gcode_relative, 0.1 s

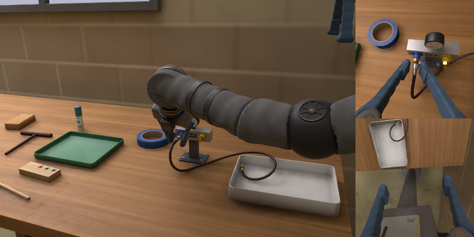R 327 -94 375, 0 0 -100, 5 -100 0, 124. L 728 -13 87, 13 -58 -80, -98 6 -20, 22. Camera 446 814 485, 30 -88 -36, -95 -31 -3

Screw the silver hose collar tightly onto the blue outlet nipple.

T2 G91 G1 X-0.1 Y0.9 Z-0.2
